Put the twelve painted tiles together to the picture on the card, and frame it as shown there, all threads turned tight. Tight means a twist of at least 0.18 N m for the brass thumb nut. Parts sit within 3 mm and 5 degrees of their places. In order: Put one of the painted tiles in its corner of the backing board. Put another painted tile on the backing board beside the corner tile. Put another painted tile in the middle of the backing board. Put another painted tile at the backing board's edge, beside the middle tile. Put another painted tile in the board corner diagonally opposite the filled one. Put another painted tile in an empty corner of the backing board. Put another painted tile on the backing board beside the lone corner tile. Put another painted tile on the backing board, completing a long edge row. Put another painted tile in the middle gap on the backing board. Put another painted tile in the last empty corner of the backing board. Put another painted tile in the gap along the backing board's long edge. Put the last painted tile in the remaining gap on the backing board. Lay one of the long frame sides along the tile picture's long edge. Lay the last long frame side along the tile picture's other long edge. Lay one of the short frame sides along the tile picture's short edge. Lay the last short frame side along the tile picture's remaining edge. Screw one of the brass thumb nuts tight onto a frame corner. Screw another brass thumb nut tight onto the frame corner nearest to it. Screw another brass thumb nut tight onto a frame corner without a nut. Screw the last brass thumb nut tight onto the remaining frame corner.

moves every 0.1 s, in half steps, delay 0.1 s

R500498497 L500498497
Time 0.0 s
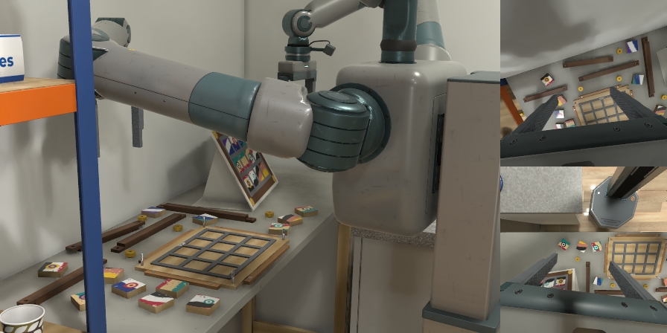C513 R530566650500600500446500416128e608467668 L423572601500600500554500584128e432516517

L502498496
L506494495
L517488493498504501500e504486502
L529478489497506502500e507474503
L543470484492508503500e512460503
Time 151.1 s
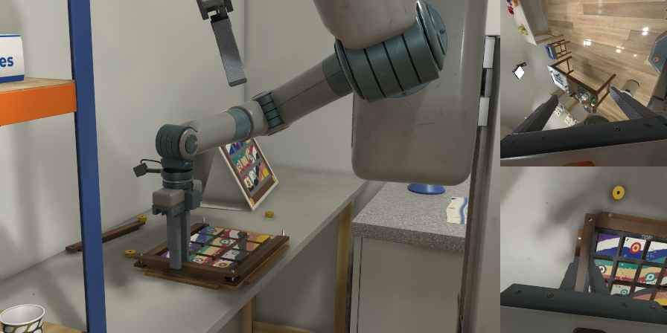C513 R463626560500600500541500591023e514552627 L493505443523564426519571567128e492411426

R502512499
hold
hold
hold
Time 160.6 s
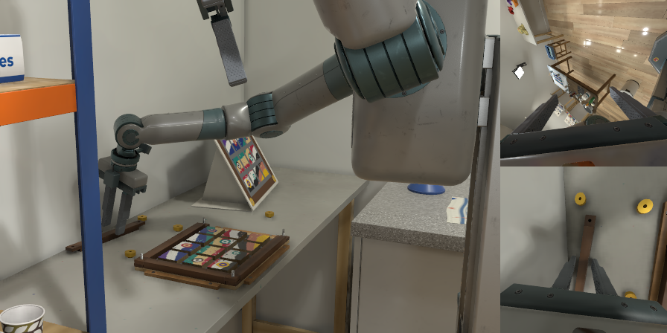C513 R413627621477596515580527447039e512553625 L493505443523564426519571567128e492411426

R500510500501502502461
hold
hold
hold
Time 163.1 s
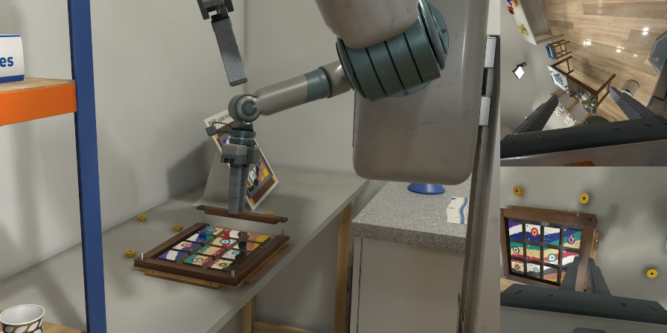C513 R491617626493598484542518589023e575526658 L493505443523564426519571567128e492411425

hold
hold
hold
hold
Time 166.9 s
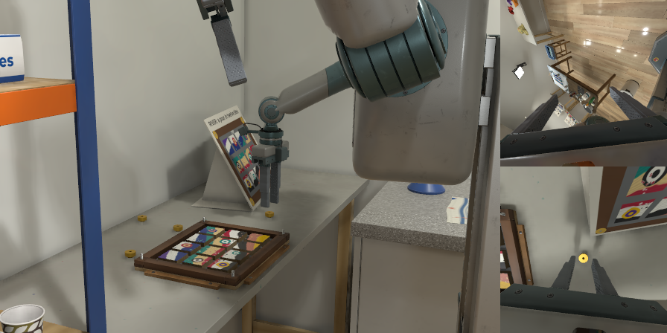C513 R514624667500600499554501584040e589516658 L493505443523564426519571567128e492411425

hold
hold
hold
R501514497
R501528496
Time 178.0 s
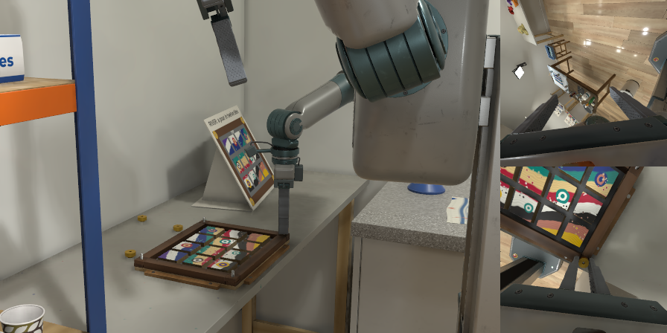C513 R521625613500600500517500599023e586524658 L493505443523564426519571567128e492411426

R501498497500652500500
R501498497500654500500
R501498497500654500500
R501498497500654500500
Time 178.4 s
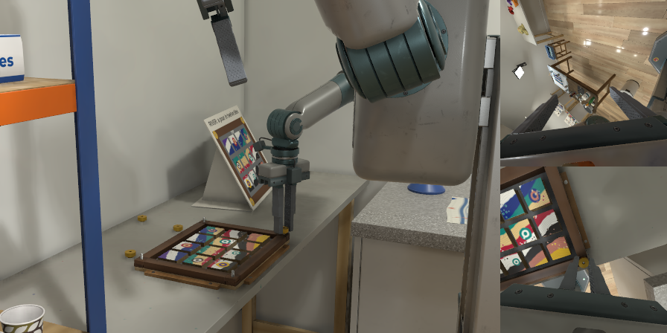C513 R521625613500600500584500554023e586524658 L493505443523564426519571567128e492411426

R501498497500654500500
R501498497502654499500
R501498497502654499500
R501496497500654500500
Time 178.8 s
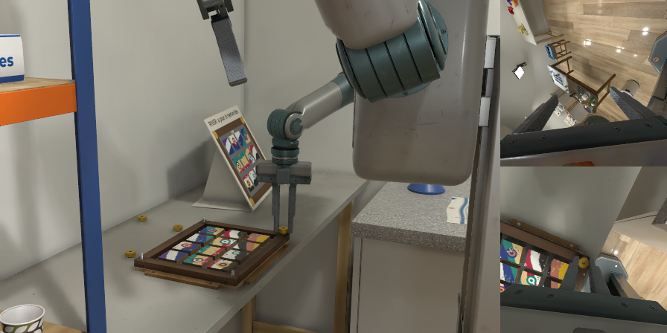C513 R521625613500600500596500473023e586525657 L493505443523564426519571567128e492411426

R501496497500654500500
R501496497500654500500
R501496497500654500500
R501496497500654500500e498498501
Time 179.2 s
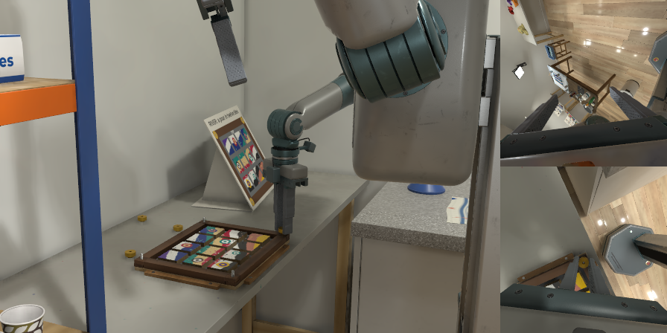C513 R521625613500600500553500415023e587526657 L493505443523564426519571567128e492411425

R501496497500654500500
R501496497500654500500
R501496497500654500500
R501496497500654500500
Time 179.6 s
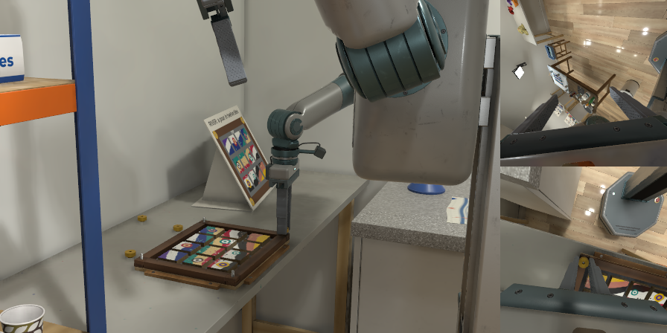C513 R521625613500600500462500407023e587526657 L493505443523564426519571567128e492411425

R501496497500654500500
R501496497500656500500
R501496497500656500500
R501496497500648500500
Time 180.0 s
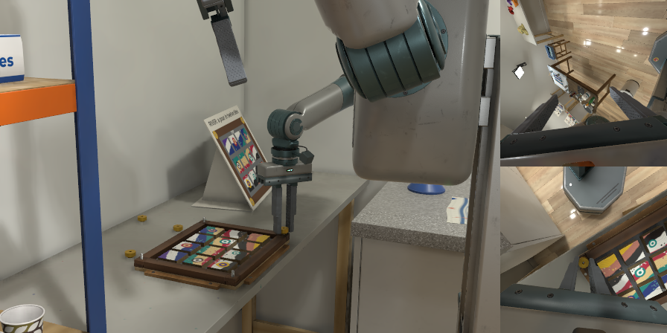C513 R521625613500600500406500467023e588527657 L493505443523564426519571567128e492411425

R501496497500636500500
R501496497500606500500
R501496497500566500500
hold
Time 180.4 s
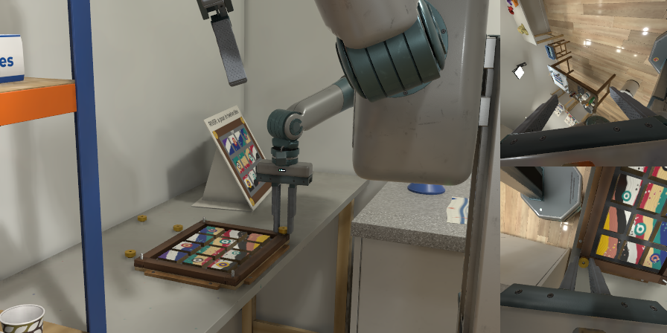C513 R521625613500600500405500530023e588528657 L493505443523564426519571567128e492411426

hold
hold
hold
hold
R501496497500466500510
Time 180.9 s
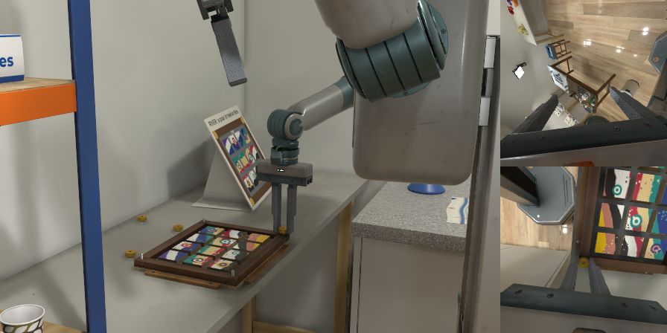C513 R521625613500600500410500543023e588528656 L493505443523564426519571567128e492411426

R501496497500430500508
R501496497500392500500
R503498497500368500500
R501498497500356500500
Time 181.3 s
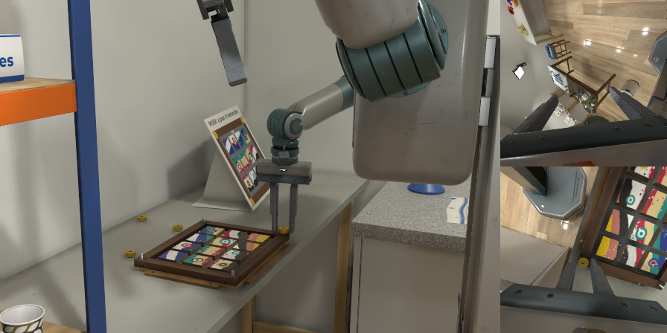C513 R521624613500600500401500515031e588528657 L493505443523564426519571567128e492411426

R501498497500350500500
R501498497500346500500
R501498497500346500500
R501498497500346500500
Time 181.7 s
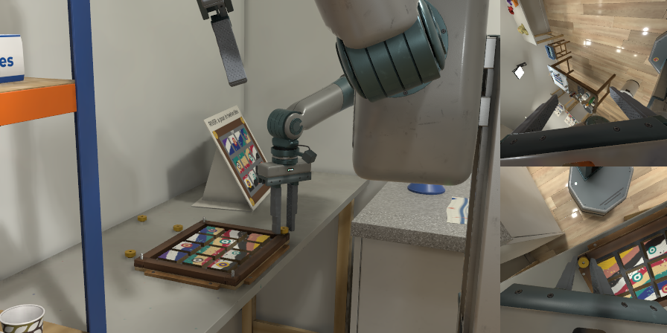C513 R521625613500600500420500439031e588527657 L493505443523564426519571567128e492411426

R501498497500346500500
R502498499500346500500e492492503
R502498499500346500500
R502498499500346500500
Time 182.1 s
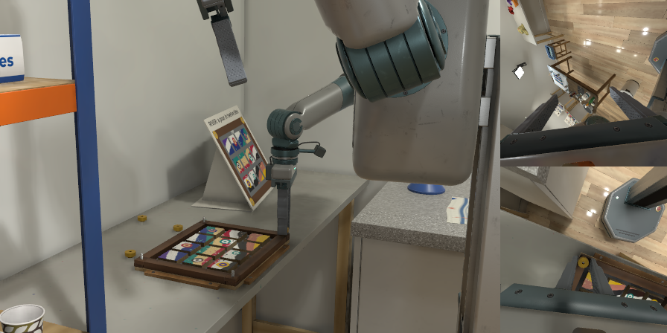C513 R521625613500600500493500400031e587526657 L493505443523564426519571567128e492411426

R501498497500346500500
R501496497500346500500
R501496497501346502500
R501498497501346502500
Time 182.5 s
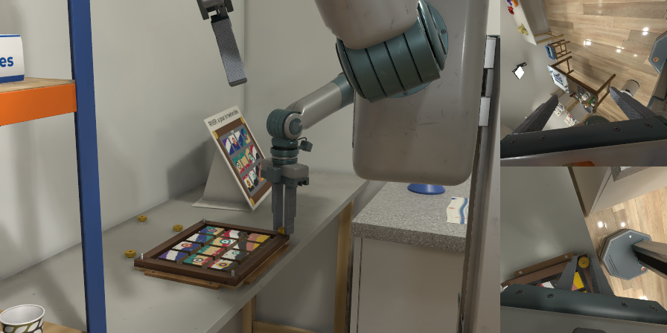C513 R521625613500600500570499428031e587525657 L493505443523564426519571567128e492411426

R501498497501346502500
R501498497500346500500
R501498497500346500500
R501498497500346500500
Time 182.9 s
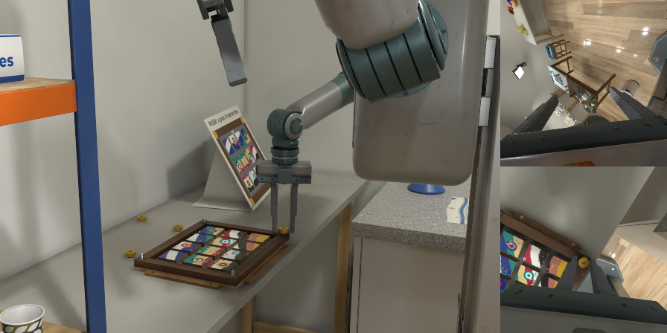C513 R521624613500600500600500504031e586525657 L493505443523564426519571567128e492411426

R501498497500346500500
R501498497501346502500
R501498497500346500500
R504498499500346500500
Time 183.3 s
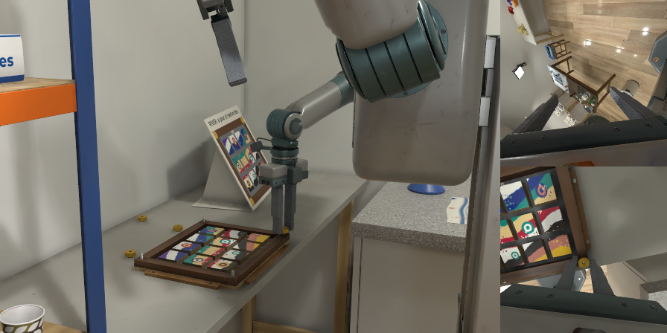C513 R521625613500600500563500578031e586525658 L493505443523564426519571567128e492411426

R501496497500356500500
R501496497500376500500e495490504
R501498497500442500500
R501498497500516500469
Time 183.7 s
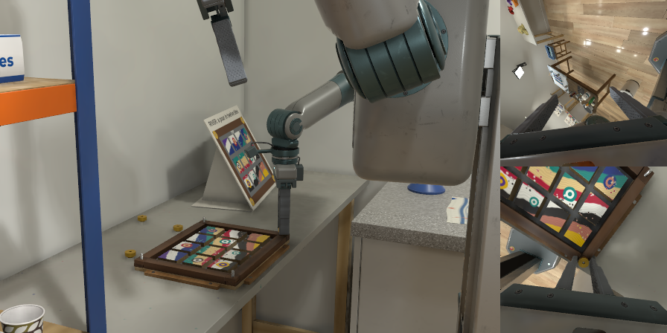C513 R521624613500600500489500599031e585524658 L493505443523564426519571567128e492411426

R501498497500582500500
R501498497500620500500
R501498497500640500500
R501498497500650500500
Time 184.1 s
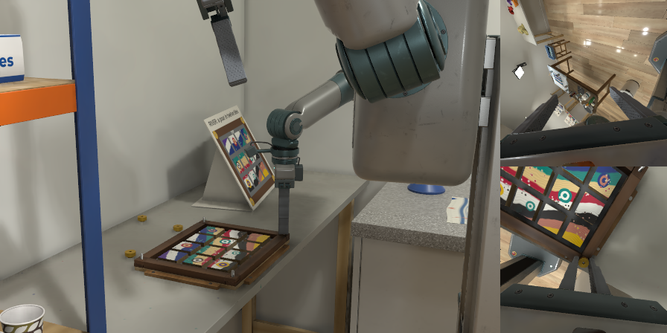C513 R521624613500600500504500600025e585524658 L493505443523564426519571567128e492411425

R501498497500654500500
R501498497500654500500
R501498497500654500500
R501498497500654500500
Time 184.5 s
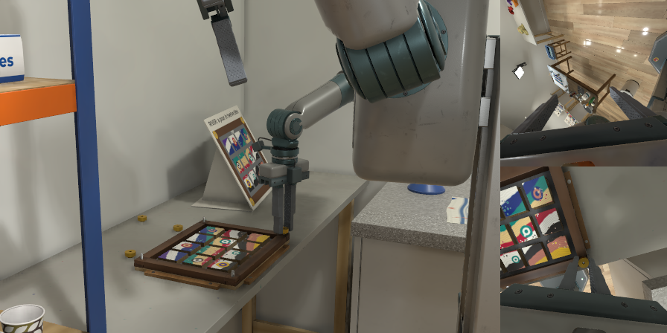C513 R521624613500600500582500558025e586524658 L493505443523564426519571567128e492411425

R501498497500654500500
R501498497500654500500
R501498497502654499500
R501498497500654500500
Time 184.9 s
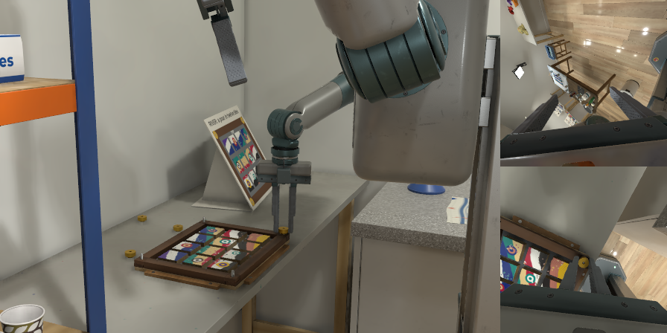C513 R521625613500600500597500477025e587525657 L493505443523564426519571567128e492411425

R501498497500654500500
R501498497500654500500e498498501
R501498497500654500500
R501498497500654500500
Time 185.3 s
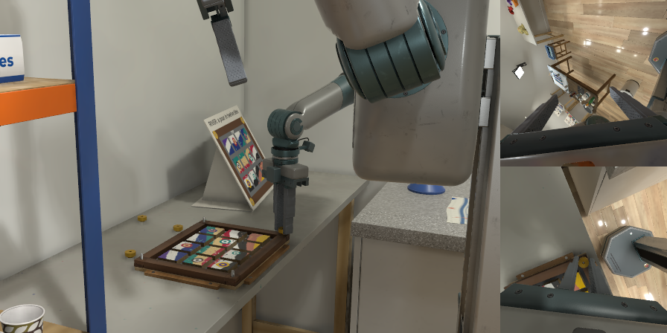C513 R521625613500600500548500412025e587526657 L493505443523564426519571567128e492411425

R501496497500654500500
R501496497500654500500
R501496497500654500500
R501496497500654500500
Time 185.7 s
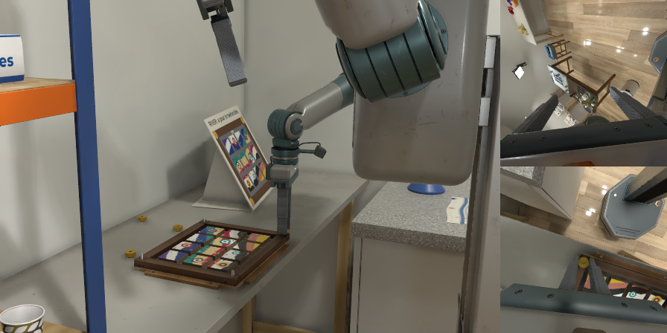C513 R521625613500600500476500403025e587526657 L493505443523564426519571567128e492411426

R501496497500654500500
R501496497500656500500
R501496497500654500500
R501496497500644500500
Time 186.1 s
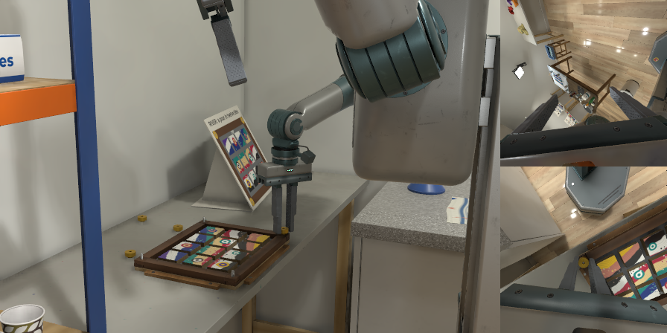C513 R521625613500600500407500463025e588527657 L493505443523564426519571567128e492411426

R501496497500628500500
R501496497500566500500
R501496497500494500510
R501496497500426500507
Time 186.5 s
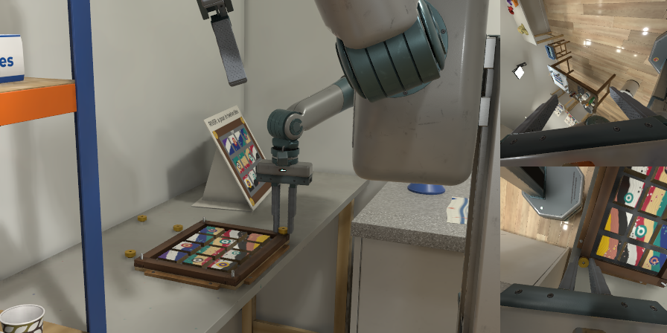C513 R521625613500600500405500530025e588528657 L493505443523564426519571567128e492411426

R501496497500382500500
R501498497500360500500
R502498499500350500500
R502498499500348500500
